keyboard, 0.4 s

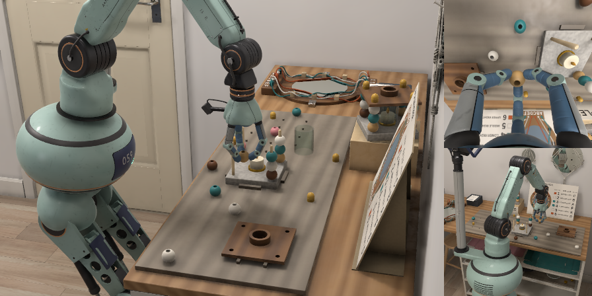R 31 720 1525, 0 100 0, 73 0 69, 22, tips 0 -20 145, 16 9 145, -16 10 145. Base. Camera 1640, -1 42 91, 100 3 0

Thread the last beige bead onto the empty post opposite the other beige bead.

> a18 r32 w71 x15 index 0 -2 0
